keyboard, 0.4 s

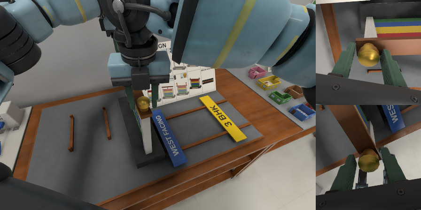R -35 251 250, -1 100 0, 99 1 11, 42. L -143 252 527, 0 100 0, 11 0 -99, 42. Base. Head 15 46. Camera 560, 0 72 69, 100 0 0

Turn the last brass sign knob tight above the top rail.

R> a1 q7 x42 L> q7 x42
